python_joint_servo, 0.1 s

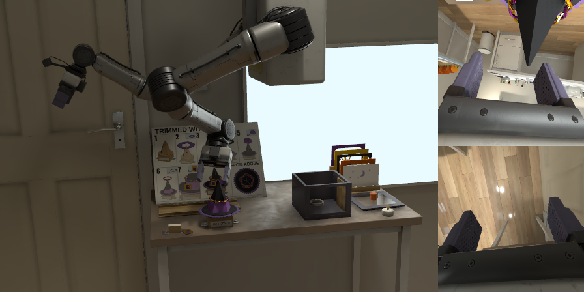R joints 52 -1 -10 72 3 -93 10, 725 -170 410, 50 0 -87, 0 -100 0, 94. L joints 69 -9 -134 107 66 -99 24, 244 35 163, 26 57 -78, -94 33 -7, 73. Torso joints 601. Base. Camera 399 1548 628, -11 -97 -23, -99 13 -3
right.servo_j([0.902, -0.016, -0.171, 1.249, 0.048, -1.624, 0.172])
right.gripper.move(0.094)
left.servo_j([1.209, -0.159, -2.339, 1.876, 1.161, -1.721, 0.418])
left.gripper.move(0.073)
torso.move(0.601)
base.move(0.000, 0.000, 0.000)

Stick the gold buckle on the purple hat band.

left.servo_j([1.246, -0.185, -2.399, 1.925, 1.071, -1.717, 0.352])
left.gripper.move(0.070)
